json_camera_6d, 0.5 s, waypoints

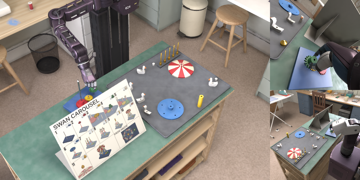R -225 -19 1793, 1 67 74, 49 64 -58, 11, tips 13 23 104, 13 56 105, 6 38 53, -9 36 47, -18 35 42. Base. Camera 2197, 0 -68 -74
{"arm": {"position": [-0.225, -0.019, 1.793], "rotation": [0.869, -0.374, 0.324, 0.494, 0.644, -0.584], "gripper": 0.011, "thumb": [0.013, 0.023, 0.104], "index": [0.013, 0.056, 0.105], "middle": [0.006, 0.038, 0.053], "ring": [-0.009, 0.036, 0.047], "little": [-0.018, 0.035, 0.042]}, "base": [0.000, 0.000, 0.000]}

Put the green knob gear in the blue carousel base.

{"arm": {"position": [-0.225, -0.016, 1.796], "rotation": [0.869, -0.374, 0.324, 0.495, 0.643, -0.585], "gripper": 0.000, "thumb": [0.014, 0.031, 0.103], "index": [0.014, 0.048, 0.103], "middle": [0.006, 0.038, 0.053], "ring": [-0.009, 0.035, 0.047], "little": [-0.018, 0.035, 0.042]}, "base": [0.000, 0.000, 0.000]}
